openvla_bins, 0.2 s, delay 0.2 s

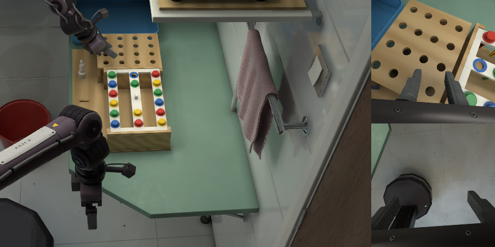R -226 195 1461, -9 65 76, 10 76 -64, 110. L -258 -252 2078, 47 32 83, 47 70 -53, 37. Base. Camera 2317, 9 -65 -76

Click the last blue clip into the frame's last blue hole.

128 128 128 128 128 128 255 96 116 135 132 129 119 87 128 128 128
